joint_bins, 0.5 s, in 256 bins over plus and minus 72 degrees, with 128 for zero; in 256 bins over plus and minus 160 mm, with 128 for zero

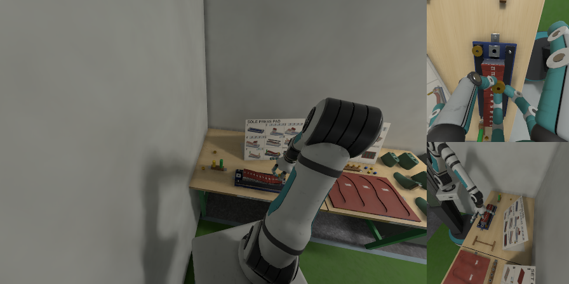R joints 45 23 118 1 39 -151, 388 -319 919, 1 1 -100, -27 96 1, 19, tips 0 -16 146, 110 -35 131, 11 15 146, -10 14 146, -111 -36 130. Torso joints 683. Base. Camera 21 167 1634, 70 -16 -69, -23 -97 0

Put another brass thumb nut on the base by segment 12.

139 137 128 128 119 116 7 128 128 128 128 128 128 128 128 128 128 128 128 128 128 128 128 128 128 128
